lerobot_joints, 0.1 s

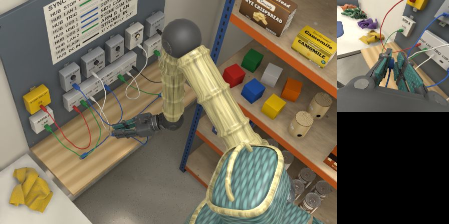R joints 125 7 -12 128 -55 70 1, 669 -209 193, 67 59 -45, 66 -75 0, 16. Torso joints 784. Base. Camera 41 466 1696, 30 -48 -82, -76 -65 11
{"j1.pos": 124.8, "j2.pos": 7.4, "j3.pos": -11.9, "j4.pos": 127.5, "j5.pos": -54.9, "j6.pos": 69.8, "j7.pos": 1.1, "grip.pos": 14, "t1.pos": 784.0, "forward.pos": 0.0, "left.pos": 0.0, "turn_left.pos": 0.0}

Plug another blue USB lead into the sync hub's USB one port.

{"j1.pos": 126.5, "j2.pos": 8.1, "j3.pos": -12.6, "j4.pos": 128.2, "j5.pos": -47.0, "j6.pos": 68.8, "j7.pos": 2.7, "grip.pos": 0, "t1.pos": 785.1, "forward.pos": 0.0, "left.pos": 0.0, "turn_left.pos": 0.0}
